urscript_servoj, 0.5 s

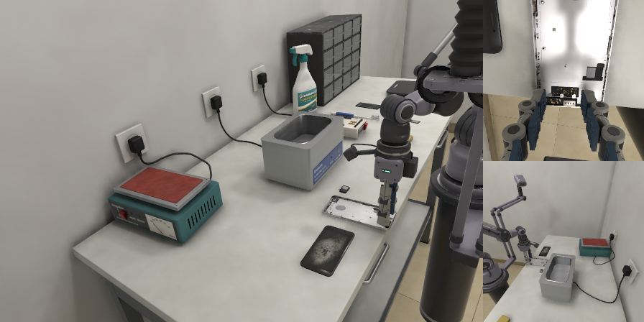R joints -56 -14 133 3 87 53, 130 209 30, -1 7 -100, 5 -100 -7, 38. Camera -37 858 536, 58 -66 -48, -79 -60 -13
servoj([-0.9706, -0.2521, 2.3189, 0.0447, 1.5188, 0.9233])
rq_move(164)

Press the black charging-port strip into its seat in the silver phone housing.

servoj([-1.0025, -0.1953, 2.3494, 0.0029, 1.5734, 0.9564])
rq_move(253)
